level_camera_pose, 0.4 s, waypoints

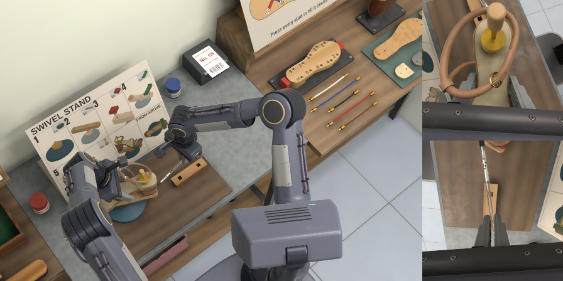R -18 1660 838, 1 100 0, -73 1 68, 5. L -183 1664 736, 48 87 12, 24 0 -97, 52. Base. Camera 2590, 4 88 48, 100 -4 0
R496915460501600500427501568005 L454916434548587512524500403052 B500500500

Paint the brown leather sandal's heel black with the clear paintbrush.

R482915470500600500403500526000 L455916434549587511524499403032
